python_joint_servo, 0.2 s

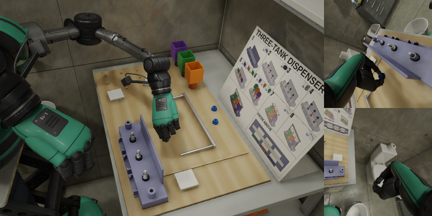R joints 132 74 -72 141 99 -115 88, 313 -237 321, 0 1 -100, 90 -44 -1, 0, tips 16 37 123, 18 49 125, 7 44 68, -10 41 61, -22 40 55. L joints 86 41 -82 97 101 -57 -56, 509 29 73, 24 -4 -97, 18 98 0, 4, tips 15 -32 124, 16 -59 126, 7 -43 68, -10 -41 60, -21 -40 54. Torso joints 232. Base. Camera 413 -546 729, 10 73 -68, 99 -14 0
right.servo_j([2.311, 1.292, -1.258, 2.464, 1.723, -2.009, 1.538])
right.gripper.move(0.000)
right.move_thumb(0.016, 0.037, 0.123)
right.move_index(0.018, 0.049, 0.125)
right.move_middle(0.007, 0.044, 0.068)
right.move_ring(-0.010, 0.041, 0.061)
right.move_little(-0.022, 0.040, 0.055)
left.servo_j([1.505, 0.717, -1.435, 1.696, 1.771, -0.991, -0.973])
left.gripper.move(0.004)
left.move_thumb(0.015, -0.032, 0.124)
left.move_index(0.016, -0.059, 0.126)
left.move_middle(0.007, -0.043, 0.068)
left.move_ring(-0.010, -0.041, 0.060)
left.move_little(-0.021, -0.040, 0.054)
torso.move(0.232)
base.move(0.000, 0.000, 0.000)

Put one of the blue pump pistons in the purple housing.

right.servo_j([2.312, 1.292, -1.257, 2.462, 1.724, -2.010, 1.537])
right.move_thumb(0.016, 0.039, 0.122)
right.move_index(0.017, 0.050, 0.125)
right.move_middle(0.007, 0.044, 0.069)
right.move_little(-0.021, 0.040, 0.055)
left.servo_j([1.605, 0.731, -1.418, 1.773, 1.807, -1.045, -0.869])
left.gripper.move(0.000)
left.move_thumb(0.016, -0.037, 0.123)
left.move_index(0.017, -0.054, 0.124)
left.move_middle(0.007, -0.044, 0.067)
left.move_little(-0.021, -0.041, 0.054)
